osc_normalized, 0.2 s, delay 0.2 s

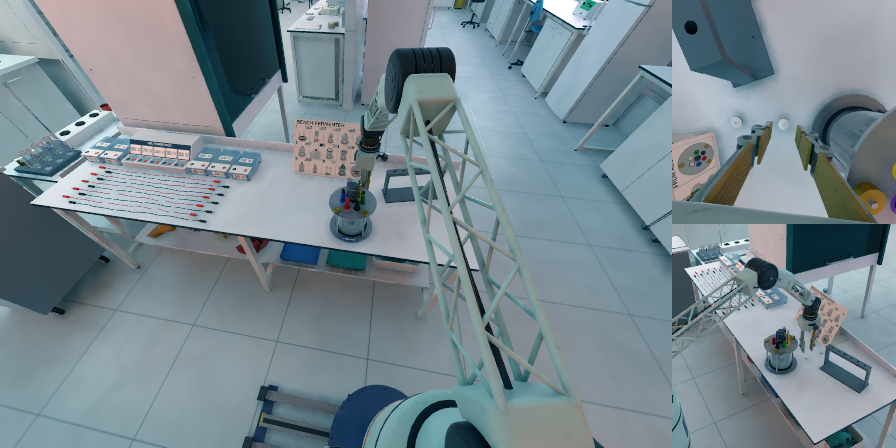R 983 246 96, -2 0 -100, -98 18 2, 47. Base. Camera 55 223 945, 62 11 -78, 18 -98 0

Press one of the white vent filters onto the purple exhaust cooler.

[0.004, 0.001, -0.003, 0.000, 0.000, 0.000, 0.47, 0.000, 0.000, 0.000]
